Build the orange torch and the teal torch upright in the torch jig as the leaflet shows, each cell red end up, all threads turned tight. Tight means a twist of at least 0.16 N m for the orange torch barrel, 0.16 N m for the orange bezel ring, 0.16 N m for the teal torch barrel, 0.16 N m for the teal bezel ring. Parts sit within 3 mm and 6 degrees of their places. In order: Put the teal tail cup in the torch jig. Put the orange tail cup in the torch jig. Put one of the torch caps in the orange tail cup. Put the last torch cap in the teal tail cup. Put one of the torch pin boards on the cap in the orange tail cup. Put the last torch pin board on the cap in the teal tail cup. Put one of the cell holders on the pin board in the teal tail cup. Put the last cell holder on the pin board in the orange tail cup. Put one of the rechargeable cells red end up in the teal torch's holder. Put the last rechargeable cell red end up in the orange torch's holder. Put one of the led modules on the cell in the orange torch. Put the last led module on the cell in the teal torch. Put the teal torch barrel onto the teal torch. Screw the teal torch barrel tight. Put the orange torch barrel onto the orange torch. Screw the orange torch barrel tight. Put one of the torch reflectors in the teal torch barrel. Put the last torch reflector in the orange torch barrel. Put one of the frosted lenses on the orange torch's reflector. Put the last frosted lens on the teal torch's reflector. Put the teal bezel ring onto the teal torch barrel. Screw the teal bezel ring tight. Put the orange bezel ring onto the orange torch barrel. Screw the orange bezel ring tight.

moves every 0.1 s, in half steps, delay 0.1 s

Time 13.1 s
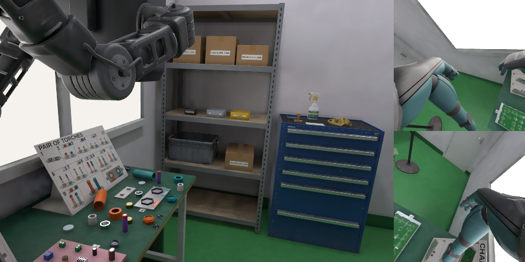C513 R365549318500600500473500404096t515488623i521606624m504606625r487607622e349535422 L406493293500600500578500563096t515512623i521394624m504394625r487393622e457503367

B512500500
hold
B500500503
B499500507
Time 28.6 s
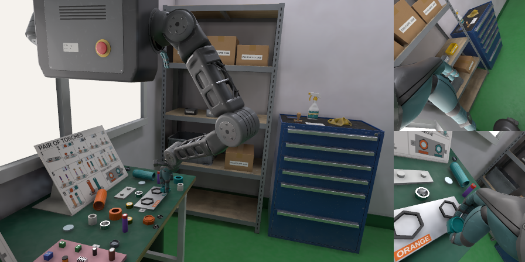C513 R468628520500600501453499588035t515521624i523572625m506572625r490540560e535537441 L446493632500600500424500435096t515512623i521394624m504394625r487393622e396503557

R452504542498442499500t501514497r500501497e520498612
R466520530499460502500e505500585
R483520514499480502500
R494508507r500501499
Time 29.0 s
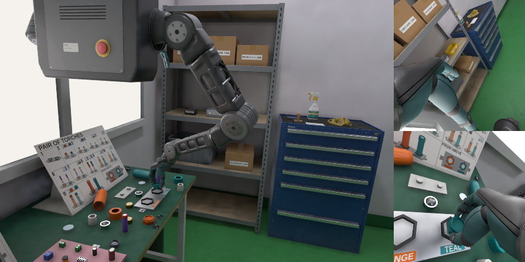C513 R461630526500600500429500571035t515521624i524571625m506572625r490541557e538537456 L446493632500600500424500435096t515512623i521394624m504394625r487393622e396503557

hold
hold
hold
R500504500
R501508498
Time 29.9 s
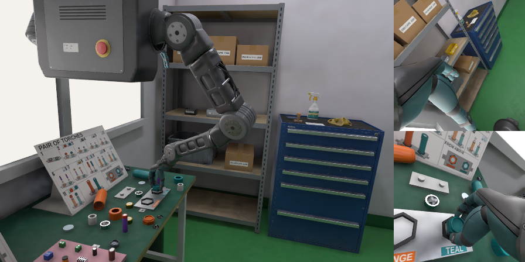C513 R461632526500600500429500570035t515521624i524571625m506572625r490542556e537538459 L446493632500600500424500436096t515512623i521394624m504394625r487393622e396503557

R500510500
R500510500
hold
R501500498
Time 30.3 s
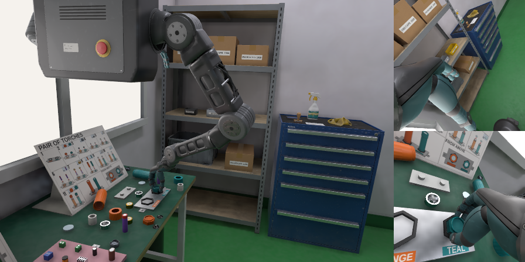C513 R461633527500600500429500570035t515521624i524571625m506571625r490542556e536538459 L446493632500600500424500436096t515512623i521394624m504394625r487393622e396503557

hold
hold
R500500500
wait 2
Rt501509499i499496499m500496499
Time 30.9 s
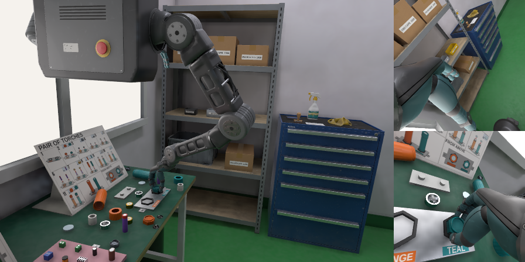C513 R461633527500600500429500570035t515521624i524571625m506572625r490542556e536538459 L446493632500600500424500436096t515512623i521394624m504394625r487393622e396503557

Rt500501500i500499500m500499500
Rt500498500i500502500m500502500
Rt500496500i500504500m500504500
Rt500493500i500509500m500508500r500499502
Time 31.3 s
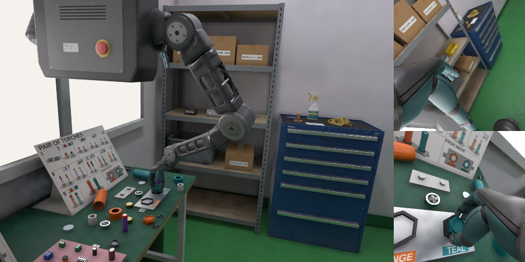C513 R461633527500600500429500570040t515519624i524573625m506574625r490542556e536538459 L446493632500600500424500436096t515512623i521394624m504394625r487393622e396503557

Rm500507500r500499505
Ri500505500r500498506
Rt500499500i500501500r500499506
Rr500499505
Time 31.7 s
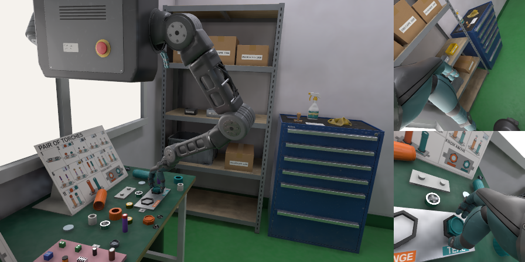C513 R461633527500600500429500570053t515513624i524581626m507581625r490540562e536538459 L446493632500600500424500436096t515512623i521394624m504394625r487393622e396503557

hold
Rr500500502
hold
R501488498
R500462494500498500500
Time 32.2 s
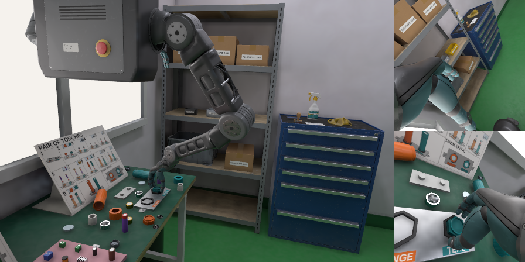C513 R461633527500600500429500570053t515513624i524581626m507581625r490540566e536538459 L446493632500600500424500436096t515512623i521394624m504394625r487393622e396503557

R500448477500492500500
R503456447500480500500
R504474416500470500500
R502490401500466500500
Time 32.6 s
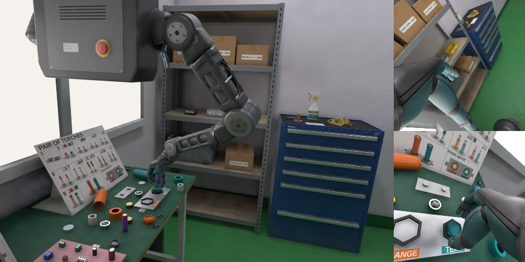C513 R461625522500600500424500565053t515513624i524581626m507581625r490540566e542534457 L446493632500600500424500436096t515512623i521394624m504394625r487393622e396503557

R500498398500464500500
R500500400500462500500
R502498399498462499500
R502498399498464499500
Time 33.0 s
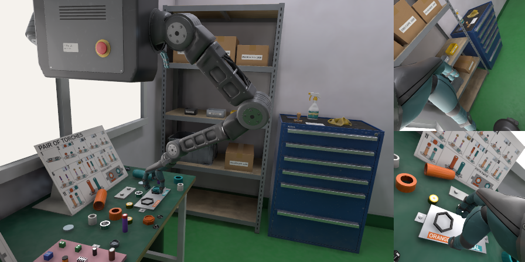C513 R461624498500600501409500540053t515513624i524581626m507581625r490540566e551525454 L446493632500600500424500436096t515512623i521394624m504394625r487393622e396503557

R500498398498464499500
R500500400500464500500
R501500409500466500500
R501500423498472499500
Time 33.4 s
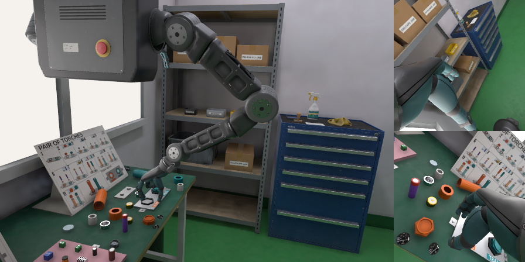C513 R462623477500600501401500516053t515513624i524581626m507581625r490540566e554521452 L446493632500600500424500436096t515512623i521394624m504394625r487393622e396503557

R501500446498482499500
R501500473500490500500
hold
hold
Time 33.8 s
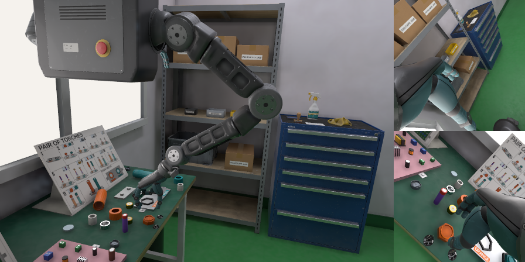C513 R462623468500600501400500504053t515513624i524581626m507581625r490540566e555520452 L446493632500600500424500436096t515512623i521394624m504394625r487393622e396503557

hold
R498522499
R498542499
R498550499
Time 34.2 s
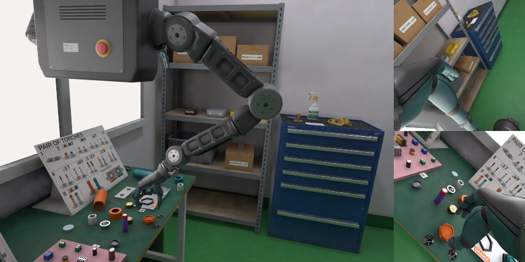C513 R462624468500600501400500504053t515513624i524581626m507581625r490540566e555521453 L446493632500600500424500436096t515512623i521394624m504394625r487393622e396503557

R498542499
R500538500
R500534500
R500520500
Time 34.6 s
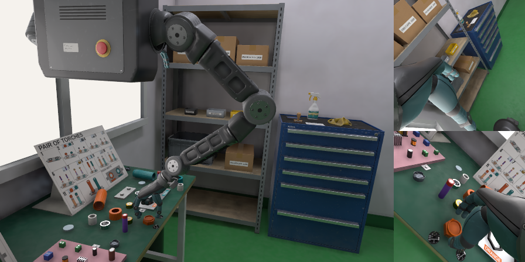C513 R462635468500600501400500504053t515513624i524581626m507581625r490540566e550526455 L446493632500600500424500436096t515512623i521394624m504394625r487393622e396503557

hold
hold
R500500500t500505500i500495500m500495500
hold
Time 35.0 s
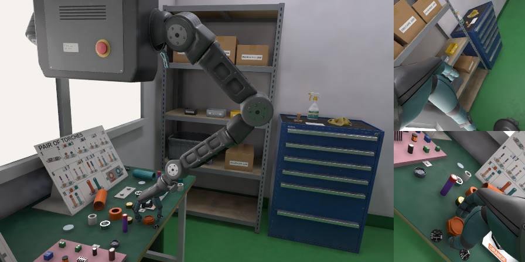C513 R462636468500600501400500504053t515513624i524581626m507581625r490540566e550527456 L446493632500600500424500436096t515512623i521394624m504394625r487393622e396503557

Rt500505500i500495500m500495500
Rt500504500i500494500m500495500
Rt500504500i500494500m500495500
Rt500504500i500494500m500495500
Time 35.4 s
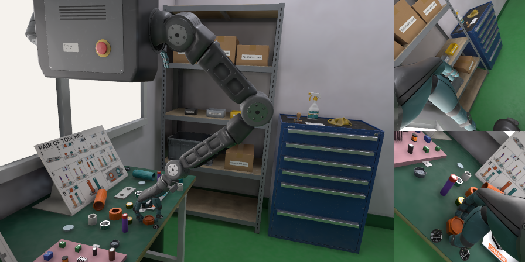C513 R462636468500600501400500504039t515519625i524573626m506574625r490540566e550527456 L446493632500600500424500436096t515512623i521394624m504394625r487393622e396503557

Rt500499500i500499500m500495500
Rt500504499i499497499m500499499
Rt501510498i499495499m500497499r500500498
Rt501517497i499493498m500496498r500500497
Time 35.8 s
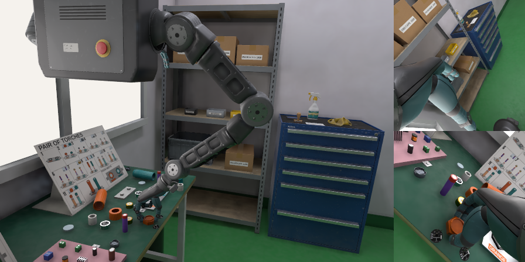C513 R462636468500600501400500504037t515519624i524571625m507571625r490540566e550527456 L446493632500600500424500436096t515512623i521394624m504394625r487393622e396503557

Rm500495498
Ri499492498m499493498r500500497
Rr500500497
hold
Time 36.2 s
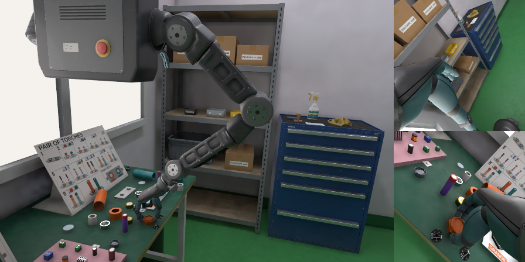C513 R462636468500600501400500504035t515521624i524571625m506571625r490540561e550527456 L446493632500600500424500436096t515512623i521394624m504394625r487393622e396503557

Rr500500497
hold
Rr500501497
hold
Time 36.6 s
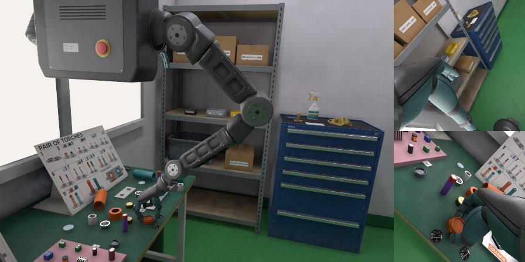C513 R462636468500600501400500504035t515521624i524571625m506571625r490540559e550527456 L446493632500600500424500436096t515512623i521394624m504394625r487393622e396503557

R500496500
R498474508500498500500r500501499
R496454522500494500500
R489456551500486500500
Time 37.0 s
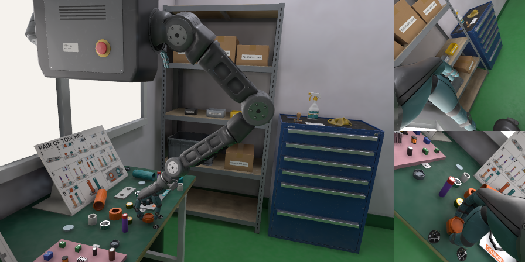C513 R461632470500600501400500502035t515521624i524571625m506571625r490542557e552525457 L446493632500600500424500436096t515512623i521394624m504394625r487393622e396503557

R483474580500480500500r500501499
R476486597500476500500
R478490598498474499500
R479492594498474499500
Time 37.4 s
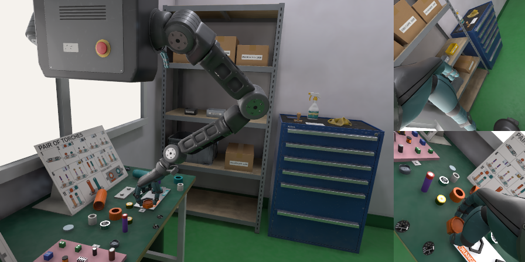C513 R458628485500600501401500489035t515521624i524571625m506571625r490543556e550523472 L446493632500600500424500435096t515512623i521394624m504394625r487393622e396503557

R480494590500478500500
R484508564500484500500
R490522535498490499500
R497520512
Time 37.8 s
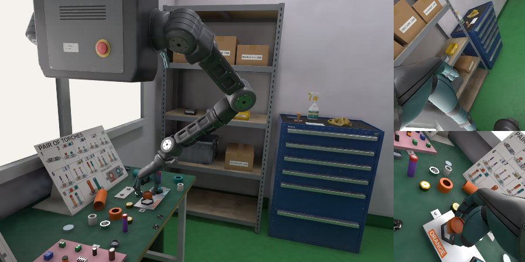C513 R454629501500600500404500474035t515521624i524571625m506571625r490543556e541520495 L446493632500600500424500436096t515512623i521394624m504394625r487393622e396503557

hold
hold
hold
R500500500502500501500
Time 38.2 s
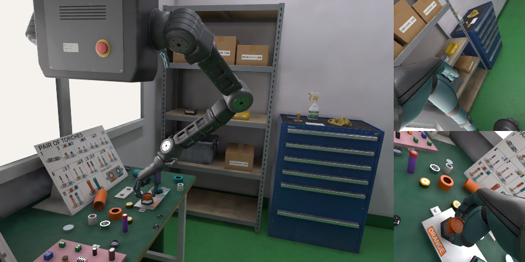C513 R454630501500600500404500473035t515521624i524571625m506571625r490543556e540521496 L446493632500600500424500436096t515512623i521394624m504394625r487393622e396503557

R501504498504500501500
R501506496504500499500e498500501
R499510498e497502503
R499510502502500499500e495504503
